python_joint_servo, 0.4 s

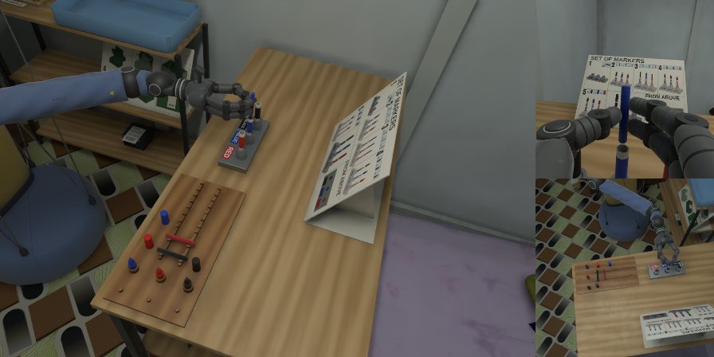R joints 18 -1 -52 77 47 -9 100, 903 138 167, 100 4 1, 4 -100 0, 7, tips 0 -15 176, 15 14 178, -15 14 178. Torso joints 876. Base. Camera 1149 -723 886, -12 64 -76, 96 28 8
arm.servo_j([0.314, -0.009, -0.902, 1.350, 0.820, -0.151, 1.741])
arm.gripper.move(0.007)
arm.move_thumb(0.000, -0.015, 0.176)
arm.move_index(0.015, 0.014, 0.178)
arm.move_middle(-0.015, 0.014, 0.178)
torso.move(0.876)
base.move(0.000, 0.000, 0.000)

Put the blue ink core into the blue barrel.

arm.servo_j([0.307, -0.014, -0.901, 1.314, 0.823, -0.095, 1.771])
arm.gripper.move(0.000)
arm.move_thumb(0.000, -0.011, 0.174)
arm.move_index(0.015, 0.010, 0.177)
arm.move_middle(-0.015, 0.011, 0.176)
